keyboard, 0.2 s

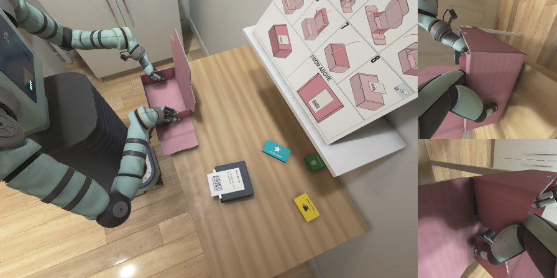R -126 747 414, 76 64 8, -35 30 88, 0, tips 14 26 103, 17 37 103, 5 35 103. L -209 727 611, 56 80 21, -36 0 93, 4, tips 14 -34 102, 18 -50 104, 4 -51 104. Base. Camera 1506, 1 92 39, 100 -1 0

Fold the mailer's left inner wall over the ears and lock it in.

L> r2 x3 middle 0 1 0
